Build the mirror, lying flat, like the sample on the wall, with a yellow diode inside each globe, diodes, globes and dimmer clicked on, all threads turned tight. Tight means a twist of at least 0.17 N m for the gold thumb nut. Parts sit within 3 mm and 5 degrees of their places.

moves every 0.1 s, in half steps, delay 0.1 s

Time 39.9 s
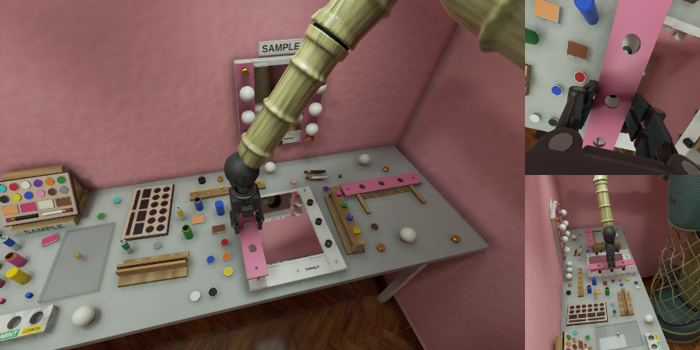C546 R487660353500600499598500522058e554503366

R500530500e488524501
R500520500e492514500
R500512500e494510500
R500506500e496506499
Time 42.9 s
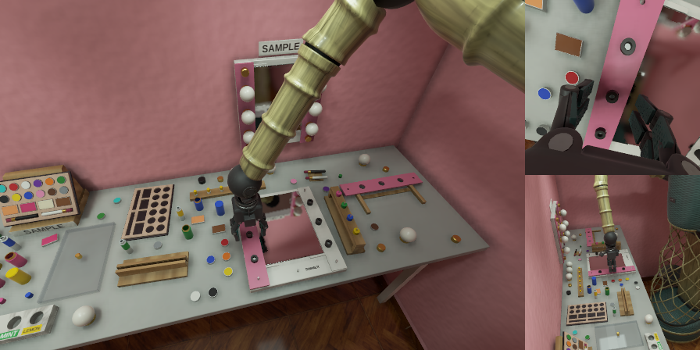C546 R489666352500600500598500521071e551508366

R562444529500520500500e566446507
R586470541500532500500e576462512
R598490546498536501500
R599498545498536499500
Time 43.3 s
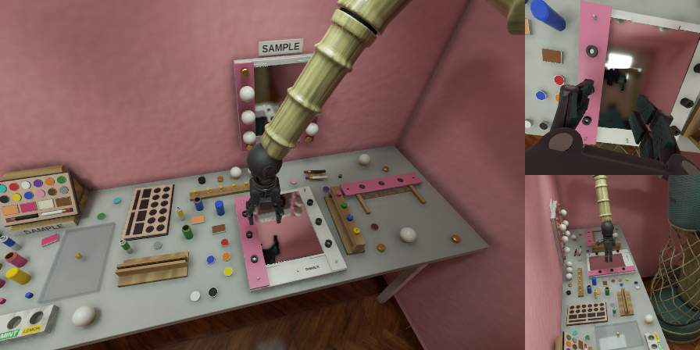C546 R503655359500600501600500504071e565496367

R598500546499536498500e571486510
R596500546501536498500e577488510
R598500546500534500500e579490508
R598500546500534500500e576488504
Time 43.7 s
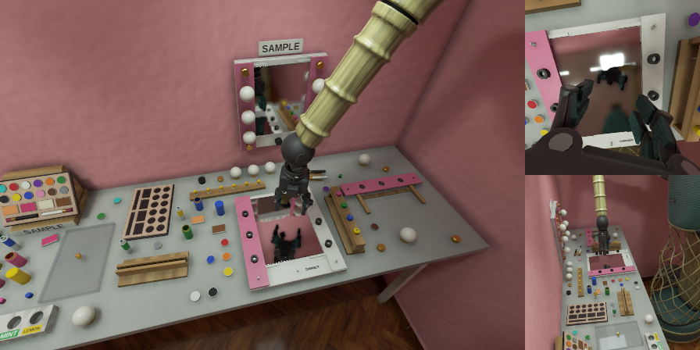C546 R525655369500600500597500477071e581493369

R599500545499534498500e575492502
R598500546501534498500e579494501
R598498546502534499500
R598500546500534500500
